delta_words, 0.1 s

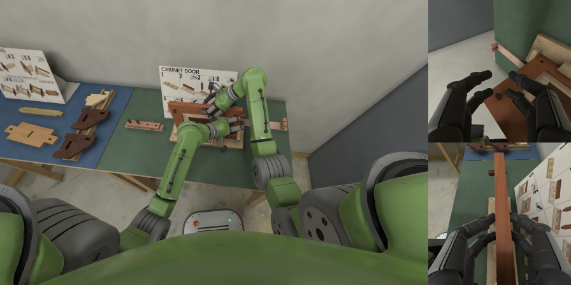R -33 573 467, -65 75 10, 14 -1 99, 16, tips 19 -11 145, 18 21 148, -18 20 147, -18 -11 144. L 94 589 392, 69 53 49, -64 77 8, 28, tips 19 22 146, 18 -21 147, -18 -19 147, -18 19 147. Base. Head -5 62. Camera 815, 0 88 47, 100 0 0

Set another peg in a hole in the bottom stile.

R down 4 tipnear 1 close 15t500520489i500462481m500464482r500527484 L left 10 down 12 near 17 tipnear 1 ccw 1 tipright 3 open 4t500501500i500497500m500497500r500504500 B500500500
